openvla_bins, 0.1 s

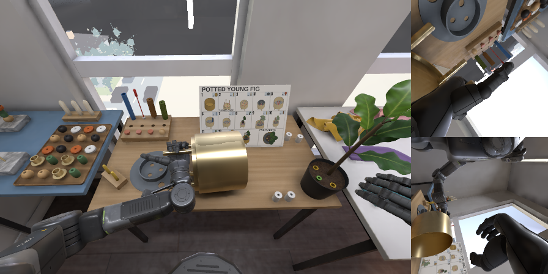R 364 128 386, -47 -29 83, -76 -35 -55, 39, tips 14 20 124, 21 74 125, 4 74 126, -12 74 121, -28 76 109. L -123 -9 598, -15 -99 3, 16 -5 -98, 0, tips 112 -48 60, 21 -42 64, 5 -40 64, -2 -28 57, -25 -39 71. Base. Head 3 46. Camera 684, 0 -68 -74

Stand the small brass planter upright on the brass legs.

128 128 128 128 128 128 105 128 128 128 128 128 128 128 128 128 128 128 128 128 128 128 128 128 128 128 128 128 0 128 128 128 128 128 128 128 128 128 128 128 128 128 128 128 128 128 128 128 128
